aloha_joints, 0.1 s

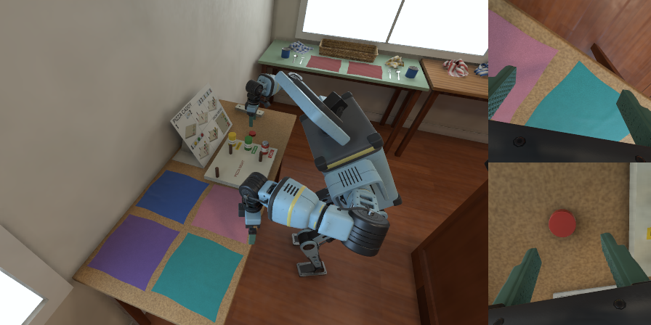R joints 138 76 -91 118 -80 100 -120, 429 -385 906, -1 1 -100, 30 95 1, 66. L joints 1 126 41 104 119 -85 35, 483 353 973, 0 0 -100, 0 100 0, 110. Torso joints 295. Base. Camera 546 836 1749, -5 -72 -69, -100 4 3
[0.011, 2.199, 0.724, 1.821, 2.077, -1.481, 0.619, 1.00, 2.417, 1.332, -1.583, 2.054, -1.397, 1.744, -2.096, 0.60, 0.295, 0.000, 0.000, 0.000]

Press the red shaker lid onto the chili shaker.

[0.011, 2.199, 0.723, 1.821, 2.077, -1.481, 0.618, 1.00, 2.342, 1.371, -1.608, 2.074, -1.465, 1.673, -2.127, 0.60, 0.295, 0.000, 0.000, 0.000]
